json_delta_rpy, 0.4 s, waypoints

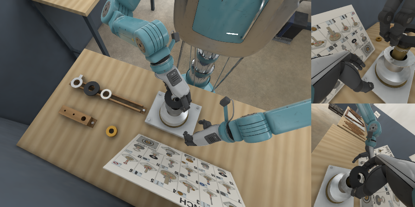R 421 -57 222, 0 0 -100, 51 86 0, 73, tips 15 4 124, 21 92 126, 4 93 125. L 478 46 121, -37 -31 -87, -86 47 20, 54, tips 15 -12 124, 21 -81 125, 4 -81 126. Base. Camera 643 -20 725, -32 -17 -93, -39 92 -4

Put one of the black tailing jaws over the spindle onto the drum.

{"right": {"position": {"x": -0.3, "y": 4.0, "z": -16.2}, "rotation": {"roll": 0.4, "pitch": -0.3, "yaw": 0.6}, "grip": 0.60, "thumb": {"thumb_x": 0.7, "thumb_y": 17.0, "thumb_z": -0.5}, "index": {"index_x": -0.5, "index_y": -10.6, "index_z": 0.7}, "middle": {"middle_x": 0.1, "middle_y": -6.1, "middle_z": -0.1}}, "left": {"position": {"x": -0.1, "y": -0.2, "z": 0.1}, "thumb": {"thumb_x": 0.3, "thumb_y": 0.0, "thumb_z": -0.3}, "index": {"index_x": 0.0, "index_y": -0.2, "index_z": 0.0}, "middle": {"middle_x": 0.0, "middle_y": 0.8, "middle_z": -0.1}}, "base": {"forward": 0.2, "left": -0.1, "turn_left": 0.0}}
